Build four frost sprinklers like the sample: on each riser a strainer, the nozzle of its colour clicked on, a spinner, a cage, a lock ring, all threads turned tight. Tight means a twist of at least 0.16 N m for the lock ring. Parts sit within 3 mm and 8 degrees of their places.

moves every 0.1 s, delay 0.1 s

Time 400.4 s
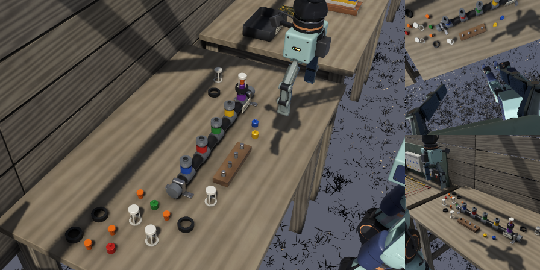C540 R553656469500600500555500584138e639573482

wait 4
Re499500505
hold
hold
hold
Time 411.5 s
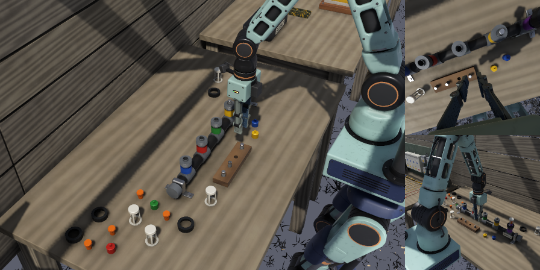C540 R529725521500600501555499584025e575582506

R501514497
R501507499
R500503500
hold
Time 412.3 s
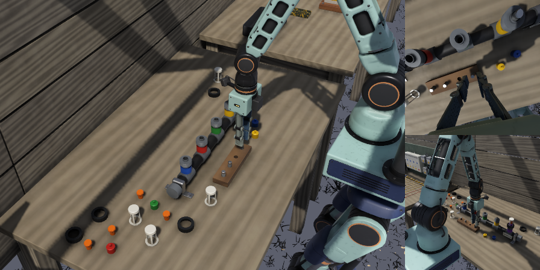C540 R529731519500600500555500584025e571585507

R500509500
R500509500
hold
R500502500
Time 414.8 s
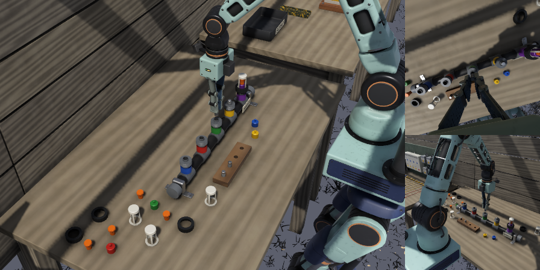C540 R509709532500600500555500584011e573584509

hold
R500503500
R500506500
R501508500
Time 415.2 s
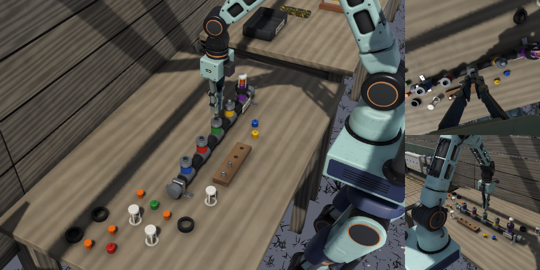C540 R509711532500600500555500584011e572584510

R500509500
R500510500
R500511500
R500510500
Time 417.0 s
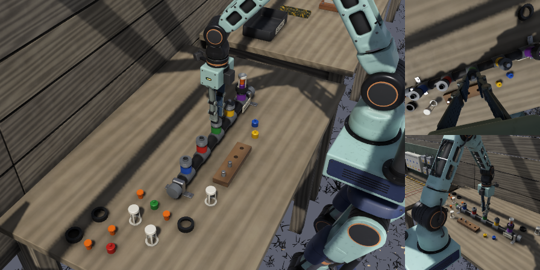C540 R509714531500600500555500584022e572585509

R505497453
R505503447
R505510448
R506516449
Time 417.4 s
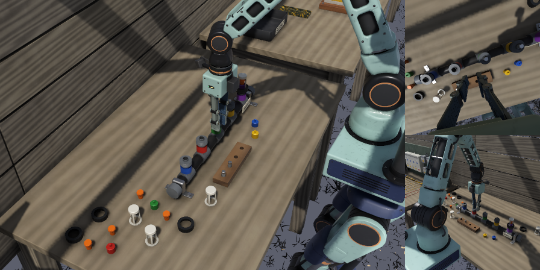C540 R511713511500600501555499584025e573582500

R505522453
R504528460499500500500
R503529472
R502524486
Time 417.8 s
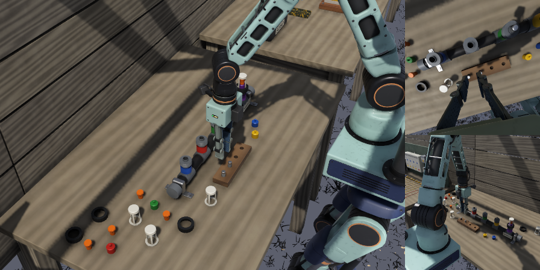C540 R513724492500600501555499584025e566586494

R501516495
R500508499
R500503500
hold
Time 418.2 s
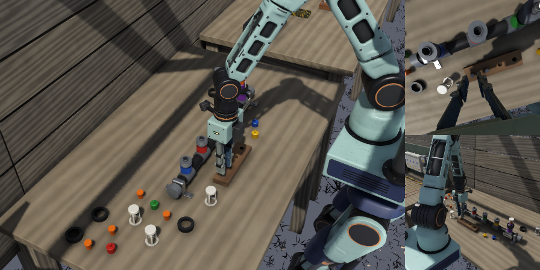C540 R513730489500600500555500584025e562588494

hold
hold
R500503500
R499507501
R499509501
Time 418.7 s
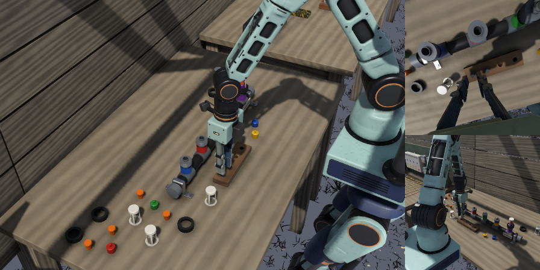C540 R513731489500600500555500584025e561589494

R500508500
R500505500
hold
R500501500
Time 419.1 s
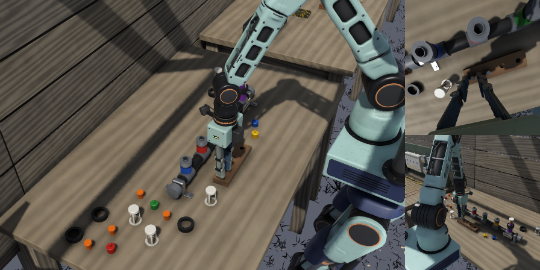C540 R513734490500600500555500584025e559590494

R500500500500500500484
R500500500
hold
hold
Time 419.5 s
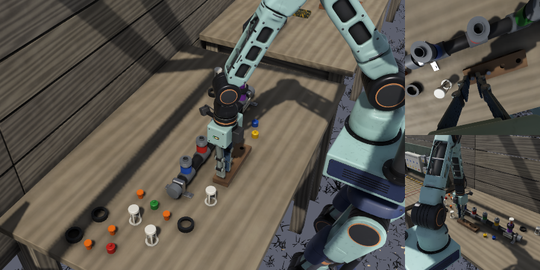C540 R513734490500600500555500584012e559590494

hold
hold
R500489500
R499477500
R491465499
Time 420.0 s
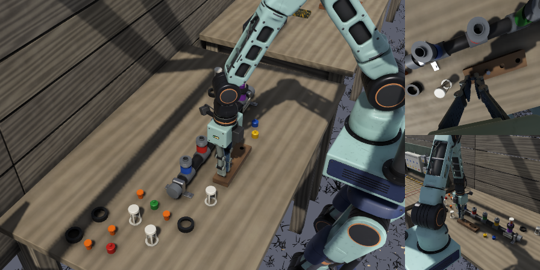C540 R513731490500600500555500584011e563587494

R481458499
R469458498
R462466497
R457475497
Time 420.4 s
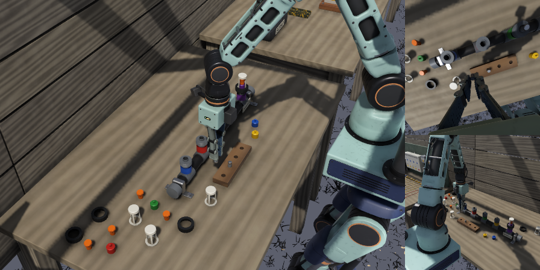C540 R503714489500600500555500584011e567585494

R457483497
R467494498
R478502499
R490504500
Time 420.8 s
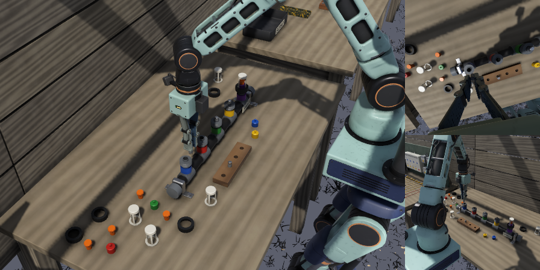C540 R487708489501600500555500584011e559590494

R497503500
hold
hold
R500500500
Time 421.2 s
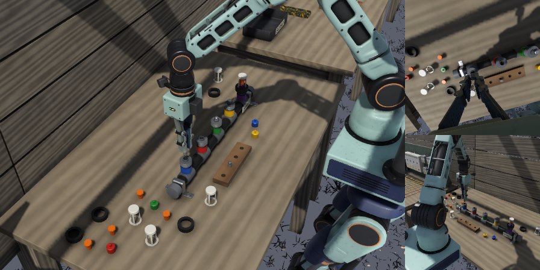C540 R485709489500600500555500584011e558591494

hold
R500501500
R500503500
R500505500
R500507500
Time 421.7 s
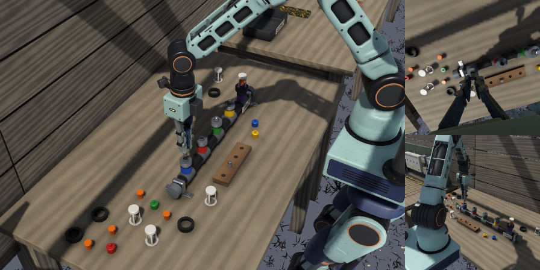C540 R485710489500600500555500584011e558591494

R500509500
R500511500
R500511500
R500510500
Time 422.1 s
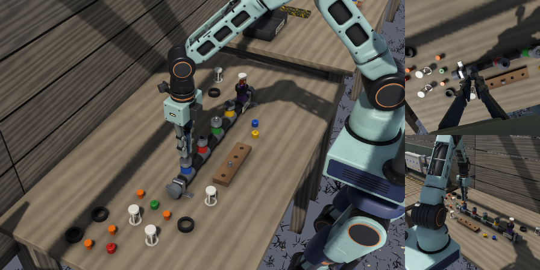C540 R485715489500600500555500584011e556593494

R500508500
R500506500
R500503500
hold
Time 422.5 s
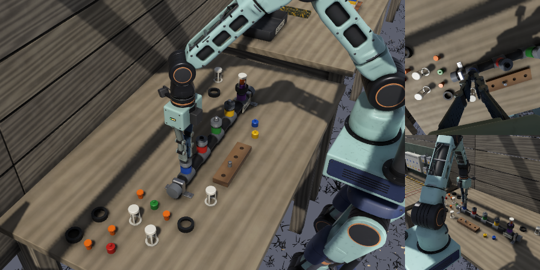C540 R485717489500600500555500584011e555594494

hold
R500500500500500500511
hold
hold
hold
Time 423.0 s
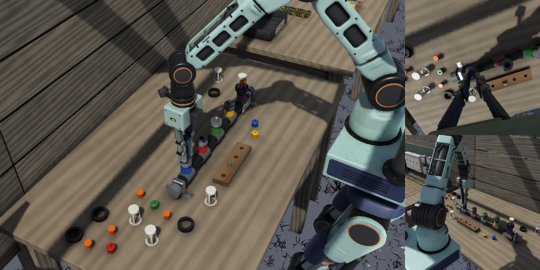C540 R485717489500600500555500584022e555594494

R499496500
R499487499
R493483492500497500515
R482486480500493500500
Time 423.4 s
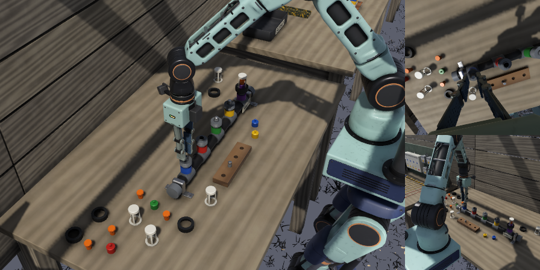C540 R484713487500600500553500585022e556593493

R473494470500490500500
R469504465500487499500e476523492
R469514465500485500500
R471525469500485501500
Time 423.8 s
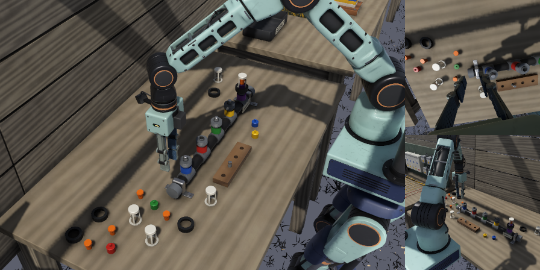C540 R471714474501600500536500593037e546602489

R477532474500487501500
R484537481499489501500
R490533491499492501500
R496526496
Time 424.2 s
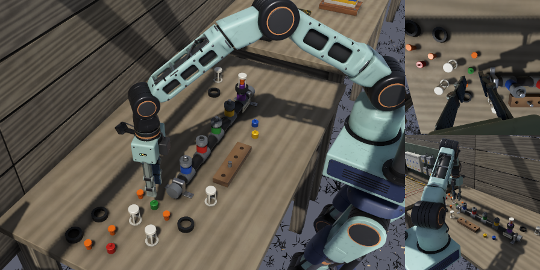C540 R463728465501600500520500598037e536615486

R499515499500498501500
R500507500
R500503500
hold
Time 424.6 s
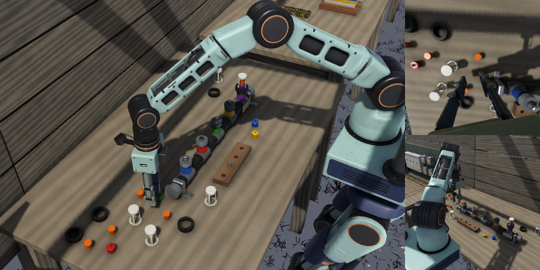C540 R462733465500600500518500598037e535618485

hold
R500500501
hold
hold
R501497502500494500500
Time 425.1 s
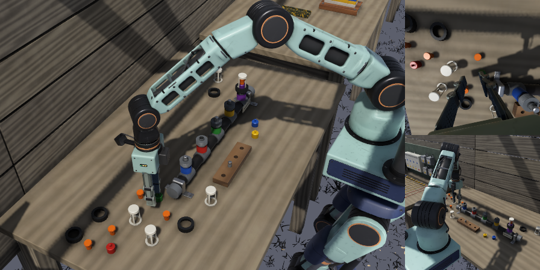C540 R463733465500600500518500598037e535618485

R502494505500488500500
R503494508500486500500
R503496508500485500500
R503498508500484500500
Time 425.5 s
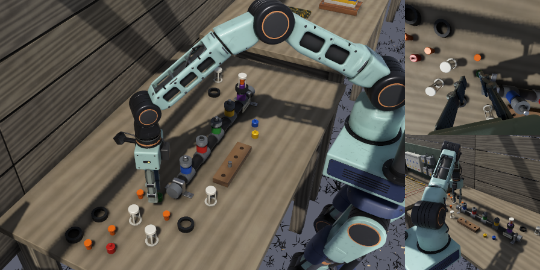C540 R464731468500600500501500600037e536615489

R503499509500484500500
R503503509500488500500
R503506508500493500500
R502506504
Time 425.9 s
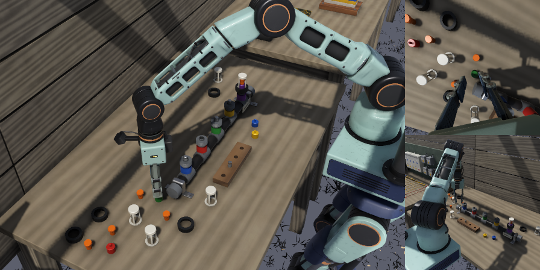C540 R465731471500600500481500598037e537615492

R500504501
hold
R500501500
hold
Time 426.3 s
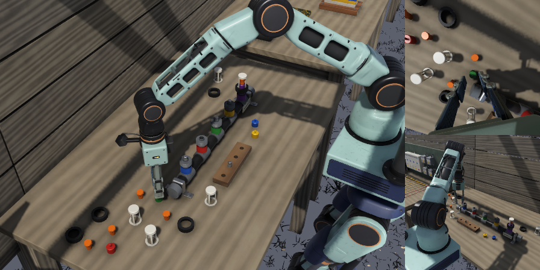C540 R465733472500600500480500598037e536615492

hold
R500504500
R500509501
R499513501
R499514500
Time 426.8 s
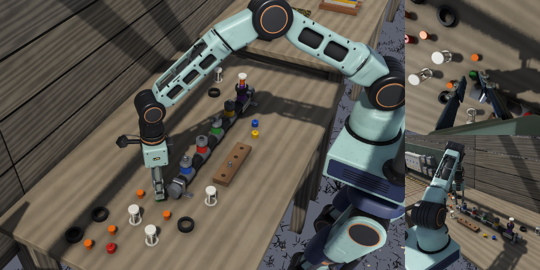C540 R465736472500600500480500598037e535617492

R500512500
R500509500
R500505500
R500502500
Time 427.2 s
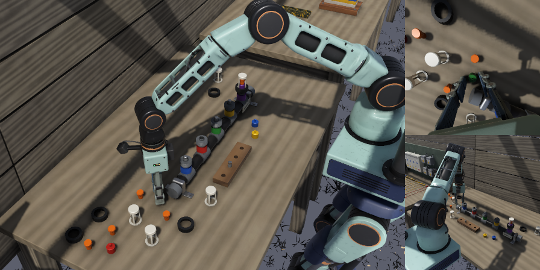C540 R465740472500600500480500598037e534619492

R500501500
R500501500500500500463
R500500500
hold
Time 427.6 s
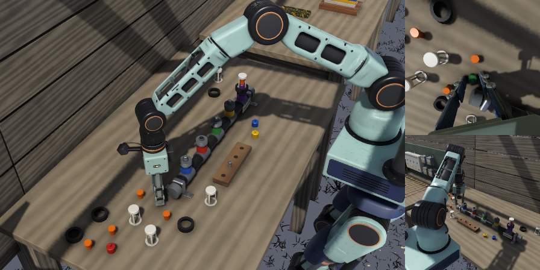C540 R465741472500600500480500598035e534620492

hold
hold
hold
hold
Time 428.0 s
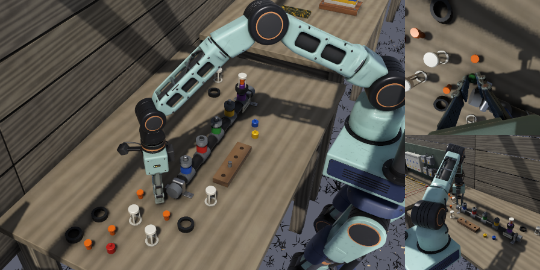C540 R465741472500600500480500598022e534620492

hold
hold
hold
R500490500
R500478501
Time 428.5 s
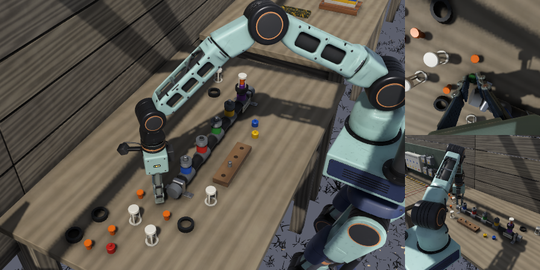C540 R465740472500600500480500598021e534619492

R502464504
R505455507
R508451510500500499500
R510451513
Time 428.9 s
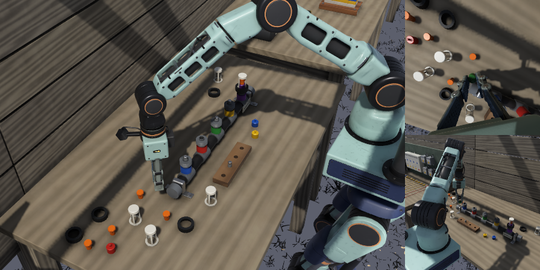C540 R467723474499600500480500598021e542608494

R513454518
R515456523
R518460527
R521464529
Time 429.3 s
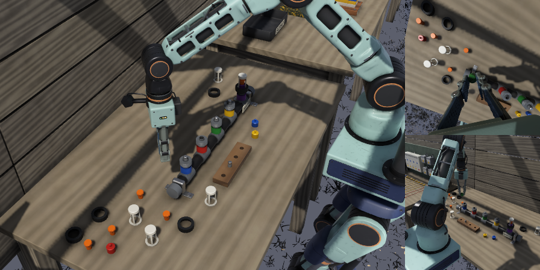C540 R473703483499600500480500598021e553595499

R523468533
R525472536
R526478538
R527483541
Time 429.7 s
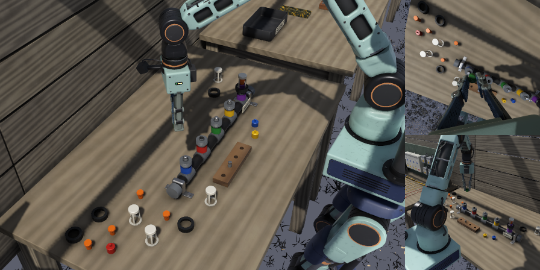C540 R484690497500600500480500598021e567586503

R528489542
R529496542
R529505541
R527514540
